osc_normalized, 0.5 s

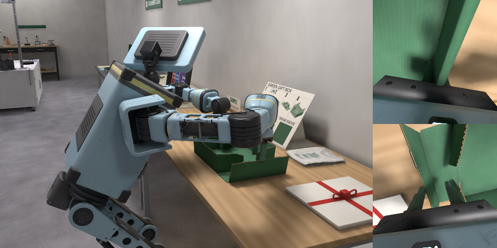R 500 -242 900, 1 7 -100, 1 100 7, 50. L 495 121 816, 0 1 -100, -2 100 1, 9. Base. Camera -183 -1409 1404, 30 91 -27, 95 -32 -1

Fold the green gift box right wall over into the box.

[0.006, -0.078, 0.076, -0.004, 0.007, -0.002, -0.80, 0.000, 0.000, 0.000, 0.000, 0.000, 0.000, 0.99, 0.000, 0.000, 0.000]
